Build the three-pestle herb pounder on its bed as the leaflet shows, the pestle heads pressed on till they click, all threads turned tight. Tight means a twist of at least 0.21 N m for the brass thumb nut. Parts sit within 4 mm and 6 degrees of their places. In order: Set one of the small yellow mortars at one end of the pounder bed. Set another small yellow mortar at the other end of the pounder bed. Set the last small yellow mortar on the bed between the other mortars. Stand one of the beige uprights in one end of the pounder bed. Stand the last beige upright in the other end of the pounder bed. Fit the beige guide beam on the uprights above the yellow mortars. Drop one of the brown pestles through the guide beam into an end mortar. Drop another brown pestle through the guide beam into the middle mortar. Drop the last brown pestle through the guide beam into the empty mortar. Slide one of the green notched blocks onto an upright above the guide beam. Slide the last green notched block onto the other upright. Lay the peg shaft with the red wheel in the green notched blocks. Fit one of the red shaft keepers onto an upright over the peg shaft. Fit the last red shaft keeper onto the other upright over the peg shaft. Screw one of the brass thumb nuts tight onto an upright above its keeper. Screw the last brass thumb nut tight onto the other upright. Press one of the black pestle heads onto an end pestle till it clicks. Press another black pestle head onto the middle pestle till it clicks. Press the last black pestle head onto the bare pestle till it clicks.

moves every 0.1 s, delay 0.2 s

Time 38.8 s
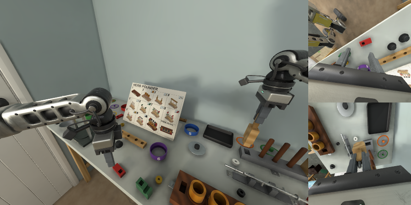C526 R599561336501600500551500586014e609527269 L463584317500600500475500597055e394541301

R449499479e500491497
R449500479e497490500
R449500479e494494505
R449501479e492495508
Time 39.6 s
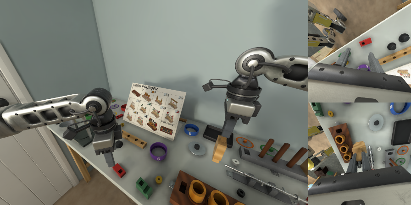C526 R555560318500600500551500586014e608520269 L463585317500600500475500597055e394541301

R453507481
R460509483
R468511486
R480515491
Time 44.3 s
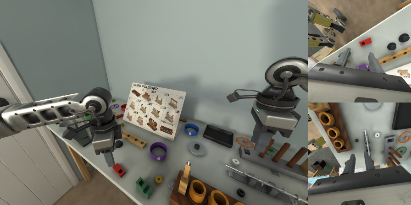C526 R581564311509599494551501586027e617522257 L463584317500600500475500597055e393541301

R557500506498500496500e506503489
R557500506498500496500
R556500506498500497500
R556502505498500497500
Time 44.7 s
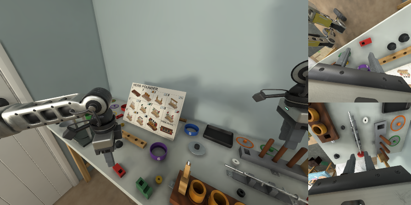C526 R606564313514599491552501586027e620522251 L463584317500600500475500597055e394541301

R557503505499500496500
R556503506499500496500
R555504507499499497500
R553506506499499497500
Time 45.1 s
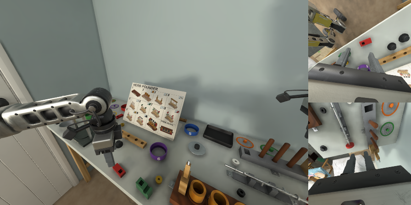C526 R631565315518598489552500585027e621523250 L463584317500600500475500597055e394541301

R548507506
R539507505500500498500
R527508504500500498500
R515508504
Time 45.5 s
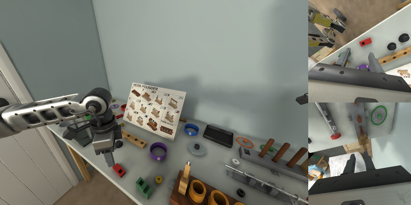C526 R653567317520597487552501586027e618524256 L463584317500600500475500597055e394541301

R507506503
R502503502500500499500
hold
hold
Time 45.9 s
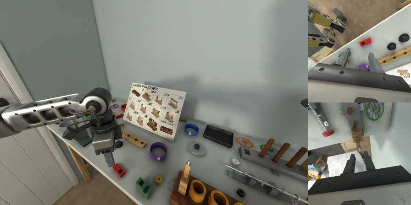C526 R659570318522597487552500586027e615526261 L463584317500600500475500597055e394541301

hold
hold
R500511500
R500523500
R500530500
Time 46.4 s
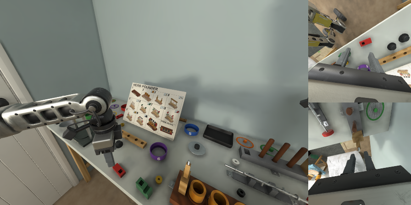C526 R659570318522597487552500586027e615526261 L463584317500600500475500597055e394541301

R500529500
R500523500
R500516500
R499509500
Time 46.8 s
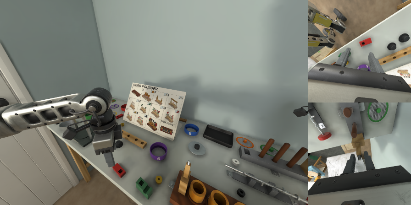C526 R659582318522597487552500586027e617531260 L463584317500600500475500597055e394541301

R500505500500500500474
R500502500
R500501500
hold
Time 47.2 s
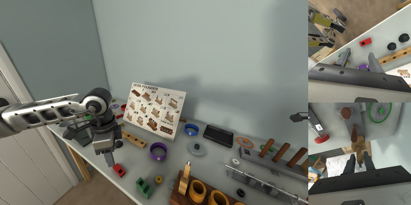C526 R659586318522597487552500586025e617533259 L463584317500600500475500597055e394541301

hold
hold
R500501501
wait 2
R500501500
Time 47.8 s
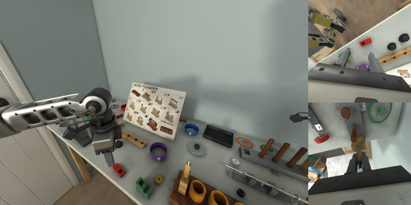C526 R659587318522597486552500586014e617533260 L463584317500600500475500597055e394541301

hold
hold
R500490500
R500477500
R500462500
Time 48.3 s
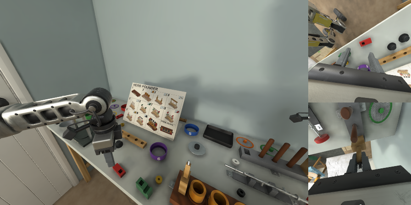C526 R659587318522597486552500586014e617533260 L463584317500600500475500597055e394541301

R500453500
R500452500
R499457500
R496467498
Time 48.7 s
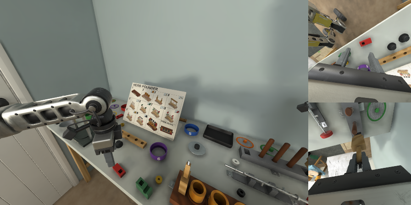C526 R659572318522597487552500586014e616527260 L463584317500600500475500597055e394541301

R491475496
R480482490
R469487485e517492468
R459490481
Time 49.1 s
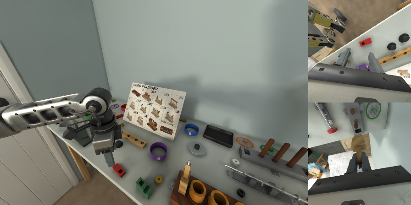C526 R657557317522597487552500586014e614520261 L463584317500600500475500597055e394541301

R452492479e513494468
R450494477e508488470
R449497476e504484473
R448499477e501484478
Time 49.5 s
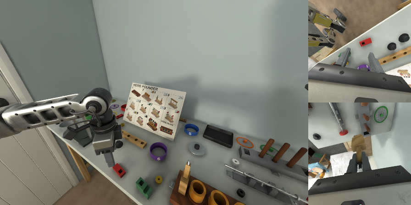C526 R641552310523596487551499586014e620518247 L463585317500600500475500597055e394541301

R448500477e501489483
R449501477e501494488
R449501477e500495493
R448502477e497490495
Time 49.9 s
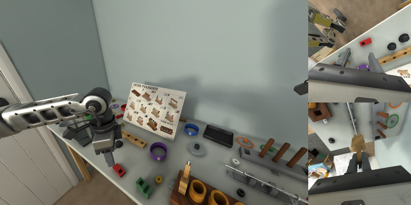C526 R619551300523596487551499586014e621511238 L463584317500600500475500597055e394541301

R448503477e494485497
R449505477
R449507478
R454509479
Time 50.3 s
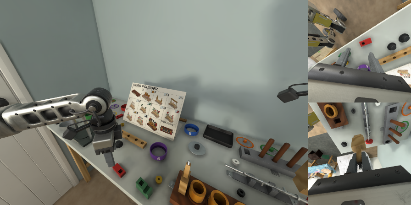C526 R597552290523596487551499586014e620507235 L463584317500600500475500597055e394541301

R460510482
R471513487
R481517493e494495509
R490525497
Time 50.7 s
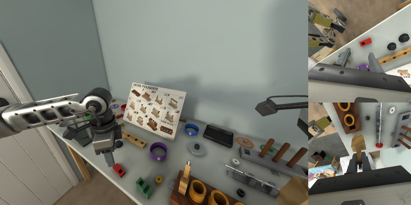C526 R578555281523596487552499586014e617503238 L463584317500600500475500597055e394541301

R497533499500500500500
R500535500
R500532500
R500524500
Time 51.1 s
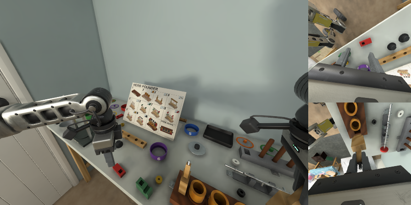C526 R573566279523596486552500586014e617504242 L463584317500600500475500597055e394541301

R500516500
R500507500
R500502500
hold
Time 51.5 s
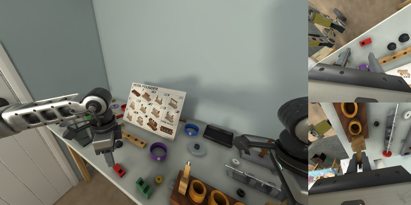C526 R573577279523596486552500586014e618508245 L463584317500600500475500597055e394541301

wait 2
R500504500
R500509500
R500511499
R500510500
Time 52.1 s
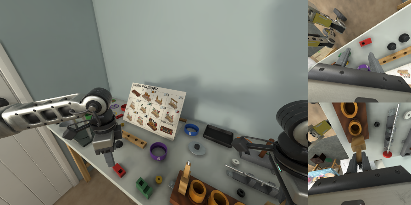C526 R573578279523596487552500586014e618509246 L463584317500600500475500597055e394541301

R500511500
R500512500500499499500
R500511500
R500509500
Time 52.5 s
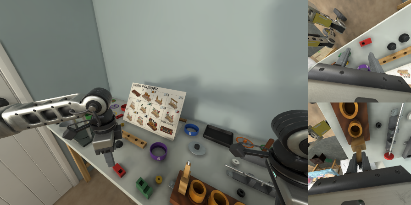C526 R573583279523596486552500586014e618511247 L463584317500600500475500597055e394541301

R501505500
hold
hold
R500502500500501500510 L500503511500503500493
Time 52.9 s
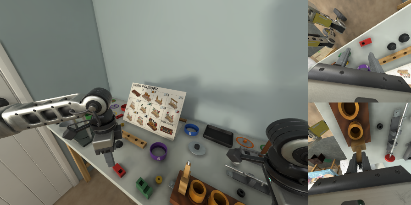C526 R573587279523596486551500586014e618512249 L463584317500600500475500597055e394541301

R500500500500501500508 L500506523500506500500
R500491501 L499509536500511500500
R500479500 L499512544500515500500
R500467500 L499514546500517500500e512502511
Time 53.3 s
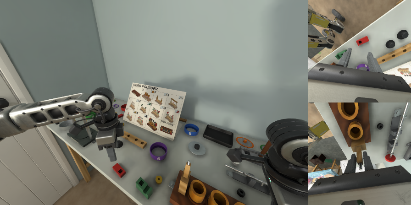C526 R573586279523596486552500586022e618512249 L463586324500600500481500598048e394542302

R502459501 L499514545501518500500
R506454503501500502500 L498513544501519500500
R512453506502500504500 L499515543501519499500
R520456509502500505500e506497476 L499516542501519500500
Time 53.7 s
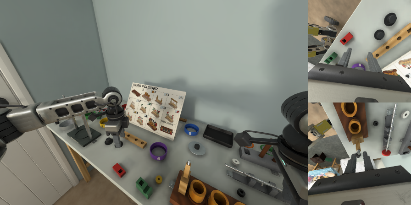C526 R573571279523596487552500586022e618508245 L462592343500600499507501600048e400543307

R525459511503500505500e506499478 L499518542501519500500
R529462513504500506500e506503481 L499521542500519500500
R532465515504500506500e505505486 L499523541501518500500
R535467516503500506500e503503490 L500524533501514500500
